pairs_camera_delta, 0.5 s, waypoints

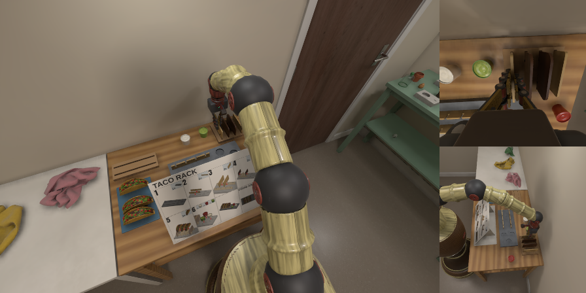R -10 -121 1098, 0 59 81, 92 -31 23, 5. Base. Camera 888, 0 -59 -80

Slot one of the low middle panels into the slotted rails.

position x=+0 y=-19 z=-27 rotation rx=-0.2 ry=+0.0 rz=+0.0 grip=-5 | base forward=+0 left=+0 turn_left=+0.0
